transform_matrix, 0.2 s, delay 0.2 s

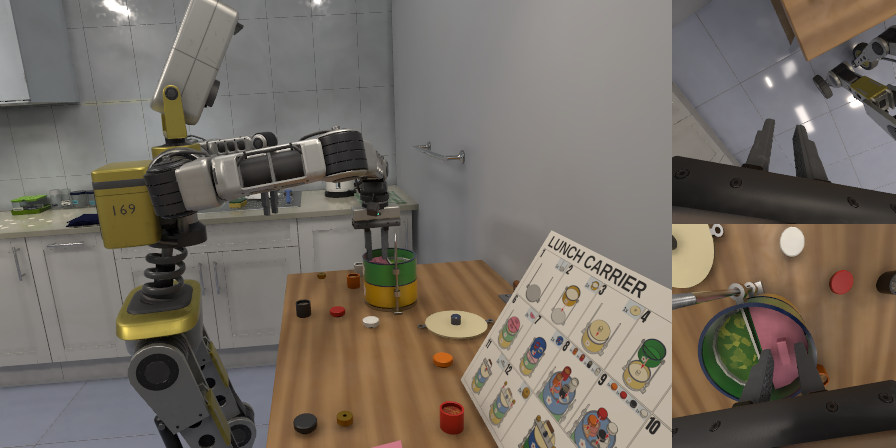R 476 -38 126, 0 0 -100, -99 14 0, 26. L 262 349 183, 0 0 -100, -77 -63 0, 23. Base. Camera 138 -1103 481, 21 95 -24, 97 -23 -6
right matrix: -0.137 -0.991 0.001 0.476 -0.991 0.137 -0.001 -0.038 0.001 -0.001 -1.000 0.126; gripper: 0.026
left matrix: 0.635 -0.773 0.002 0.262 -0.773 -0.635 -0.004 0.349 0.005 0.001 -1.000 0.183; gripper: 0.023
base: 0.000 0.000 0.000

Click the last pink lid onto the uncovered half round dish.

right matrix: -0.180 -0.984 0.003 0.470 -0.984 0.180 0.000 -0.057 0.000 -0.003 -1.000 0.204
left matrix: 0.635 -0.773 0.002 0.261 -0.773 -0.635 -0.004 0.350 0.005 0.001 -1.000 0.183
